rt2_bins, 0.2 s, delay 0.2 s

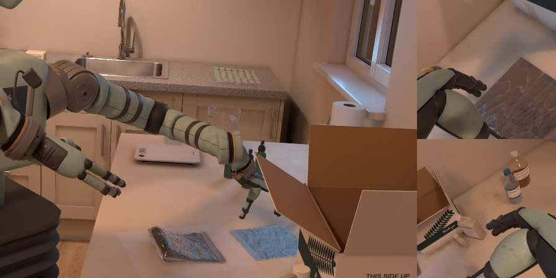R 495 -49 373, -25 86 -44, 94 9 -34, 81, tips 13 -10 103, 18 89 104, 3 90 105. L 371 573 77, 0 0 -100, -44 -90 0, 81, tips 13 10 103, 18 -89 104, 3 -89 105. Camera 1213 -625 717, -62 72 -30, 74 67 8

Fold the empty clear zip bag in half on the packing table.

0 128 128 128 128 128 128 0 128 128 128 128 128 128 128 128 128 136 136 119 129 128 130 0 128 128 128 128 128 128 128 128 128
